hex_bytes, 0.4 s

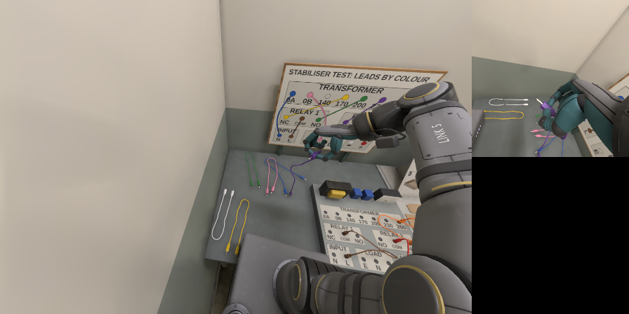R 209 328 276, -25 94 -22, -66 0 75, 2, tips 16 28 90, 16 47 92, 5 38 53. Base. Camera 765, 0 77 64, 100 0 0

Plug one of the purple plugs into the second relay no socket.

9AC7975267B17F9900FFF800800800800800800800800800800800800
